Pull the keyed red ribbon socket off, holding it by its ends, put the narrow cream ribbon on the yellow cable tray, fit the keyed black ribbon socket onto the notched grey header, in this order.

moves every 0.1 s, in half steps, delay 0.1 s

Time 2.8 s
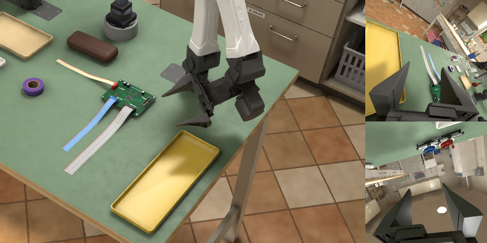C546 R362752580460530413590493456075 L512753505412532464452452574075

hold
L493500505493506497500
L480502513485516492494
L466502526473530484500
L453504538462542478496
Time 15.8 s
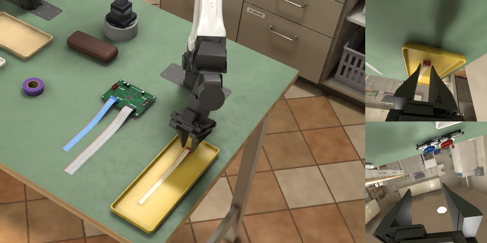C546 R362752580460530413590493456075 L526780499473586457585501448032

hold
hold
L500500500
hold
hold
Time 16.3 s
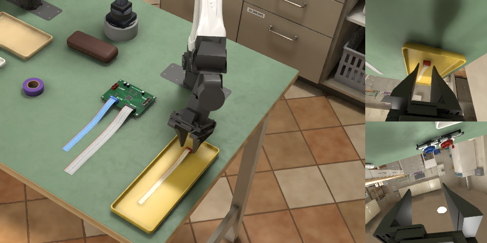C546 R362752580460530413590493456075 L526780499472586457585501448032

L502478498500500500504
L500454498500500500506
L484432504504502499500
L464426516510502500500
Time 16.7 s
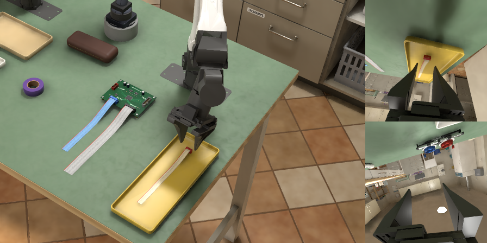C546 R362752580460530413590493456075 L525774499472586457585501448038

L434448534518500501500
L413478550524500498500
L402498560528500496500
L401504566525502492504
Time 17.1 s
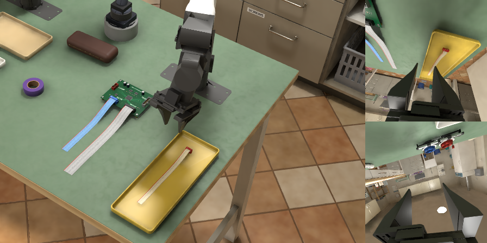C546 R362752580460530413590493456075 L510766507473591470585508448038

L412504572522500488500
L418504582520500485500
L426504586518500483500
L435506589513500482500
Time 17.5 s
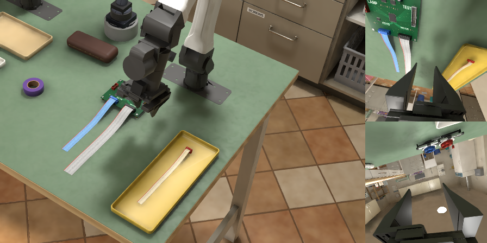C546 R362752580460530413590493456075 L494767521480596482585508449042

L450516581508500485500
L465528562504500487500
L480534540
L491534518501500496500
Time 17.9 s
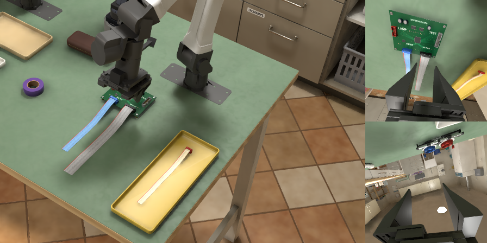C546 R362752580460530413590493456075 L487770533488598486586503449042

L497526505
L500514500
hold
L500502500
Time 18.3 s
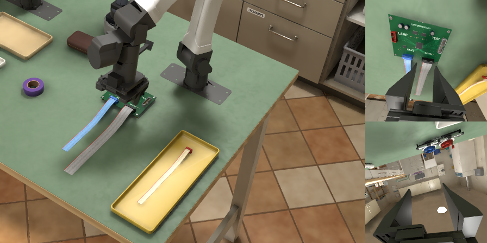C546 R362752580460530413590493456075 L486775534489598486586503449042

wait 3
L501512494498500498500
L500520490496500499500
L501522492496500499500
L501518496
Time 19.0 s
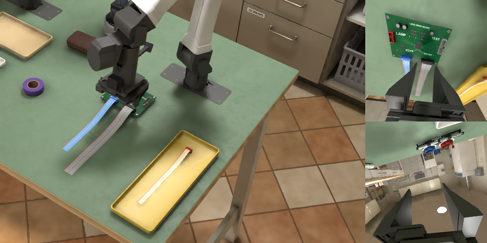C546 R362752580460530413590493456075 L486776533489598485586502449042

L502512498
hold
hold
hold
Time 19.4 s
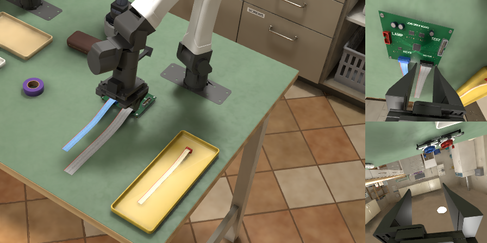C546 R362752580460530413590493456075 L486779533490598484586501449042

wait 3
L502502498500500500460
L502502498500500500460
L500502500500500500460
hold
hold
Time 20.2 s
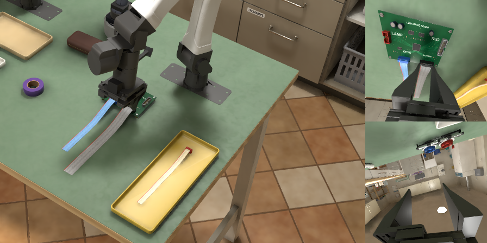C546 R362752580460530413590493456075 L486779533489598485586501449029

hold
L502494498
L502488498
L500482498
L500476498
L504466499500494498500
L506462501500484500500
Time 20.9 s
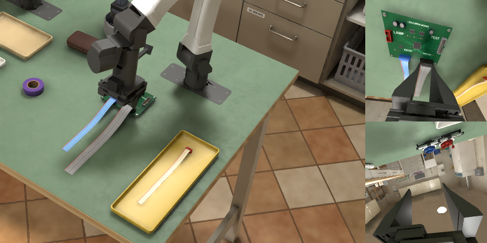C546 R362752580460530413590493456075 L486776532489598485586501449029

L513472508500462500500
L518486511500440500500
L520494511502424500500
L520498511502420500500
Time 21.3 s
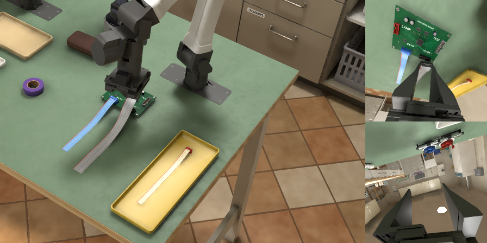C546 R362752580460530413590493456075 L489771534495598482598501481029

L520500513502418500500
L520500513500416500500
L520500513500416500500
L520500513500418500500
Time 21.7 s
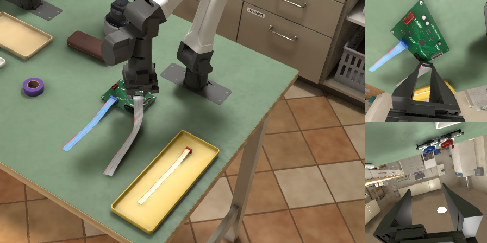C546 R362752580460530413590493456075 L492771536503598483596502527029

L522500513502418500500
L522500513502418500500
L520504513502428500500
L516508512500442500500
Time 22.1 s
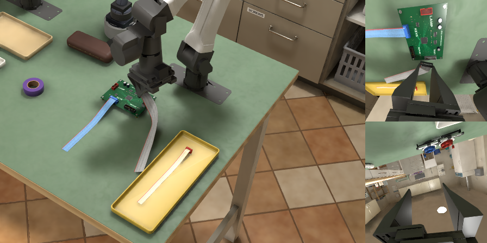C546 R362752580460530413590493456075 L496771539511599488569501572029

L511516508500462500500
L507522505500478500500
L503518504
L500510500
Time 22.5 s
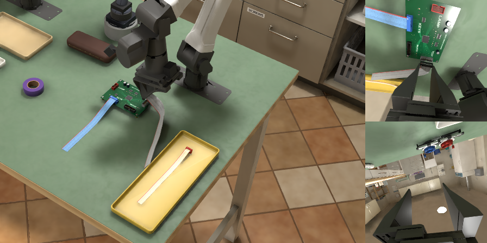C546 R362752580460530413590493456075 L497774540514599491551501586029

hold
L500502500
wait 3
L500504500500500502500
L500508500
